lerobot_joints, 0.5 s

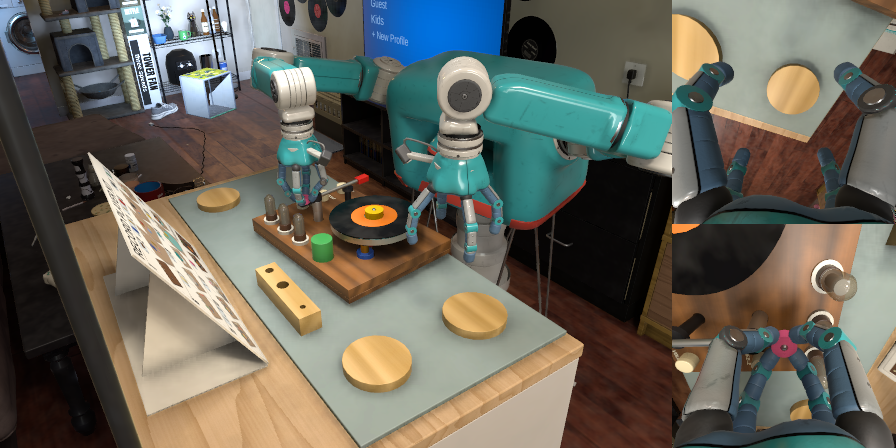R joints 106 39 -73 85 -76 95 -61, 497 -77 108, 1 0 -100, 64 -77 0, 17, tips 0 -15 122, 15 0 123, 0 15 123, -15 0 123. L joints 101 69 -66 94 -73 104 -73, 489 283 168, 1 -1 -100, -54 -84 0, 110, tips 0 62 123, 62 0 123, 0 -62 123, -61 0 123. Torso joints 273. Base. Camera 1059 710 584, -55 -68 -49, -75 65 -6
{"right_j1.pos": 106.1, "right_j2.pos": 39.1, "right_j3.pos": -73.0, "right_j4.pos": 84.6, "right_j5.pos": -76.5, "right_j6.pos": 95.0, "right_j7.pos": -61.1, "right_grip.pos": 13, "right_thumb_x.pos": 0.0, "right_thumb_y.pos": -15.0, "right_thumb_z.pos": 122.5, "right_index_x.pos": 15.3, "right_index_y.pos": 0.0, "right_index_z.pos": 122.8, "right_middle_x.pos": 0.0, "right_middle_y.pos": 15.1, "right_middle_z.pos": 122.8, "right_ring_x.pos": -14.7, "right_ring_y.pos": 0.0, "right_ring_z.pos": 122.9, "left_j1.pos": 101.0, "left_j2.pos": 69.0, "left_j3.pos": -65.7, "left_j4.pos": 93.6, "left_j5.pos": -72.9, "left_j6.pos": 104.2, "left_j7.pos": -72.7, "left_grip.pos": 87, "left_thumb_x.pos": 0.0, "left_thumb_y.pos": 61.6, "left_thumb_z.pos": 123.3, "left_index_x.pos": 61.9, "left_index_y.pos": 0.0, "left_index_z.pos": 123.3, "left_middle_x.pos": 0.0, "left_middle_y.pos": -61.7, "left_middle_z.pos": 123.3, "left_ring_x.pos": -61.3, "left_ring_y.pos": 0.0, "left_ring_z.pos": 123.4, "t1.pos": 272.7, "forward.pos": 0.0, "left.pos": 0.0, "turn_left.pos": 0.0}

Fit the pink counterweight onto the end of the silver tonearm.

{"right_j1.pos": 106.1, "right_j2.pos": 39.1, "right_j3.pos": -73.0, "right_j4.pos": 84.6, "right_j5.pos": -76.5, "right_j6.pos": 95.0, "right_j7.pos": -61.1, "right_grip.pos": 19, "right_thumb_x.pos": 0.0, "right_thumb_y.pos": -19.0, "right_thumb_z.pos": 122.8, "right_index_x.pos": 19.5, "right_index_y.pos": 0.0, "right_index_z.pos": 123.1, "right_middle_x.pos": 0.0, "right_middle_y.pos": 19.4, "right_middle_z.pos": 123.1, "right_ring_x.pos": -19.0, "right_ring_y.pos": 0.0, "right_ring_z.pos": 123.3, "left_j1.pos": 101.0, "left_j2.pos": 69.0, "left_j3.pos": -65.7, "left_j4.pos": 93.6, "left_j5.pos": -72.9, "left_j6.pos": 104.2, "left_j7.pos": -72.7, "left_grip.pos": 87, "left_thumb_x.pos": 0.0, "left_thumb_y.pos": 61.8, "left_thumb_z.pos": 123.3, "left_index_x.pos": 62.1, "left_index_y.pos": 0.0, "left_index_z.pos": 123.6, "left_middle_x.pos": 0.0, "left_middle_y.pos": -62.0, "left_middle_z.pos": 123.2, "left_ring_x.pos": -61.6, "left_ring_y.pos": 0.0, "left_ring_z.pos": 123.4, "t1.pos": 272.6, "forward.pos": 0.0, "left.pos": 0.0, "turn_left.pos": 0.0}
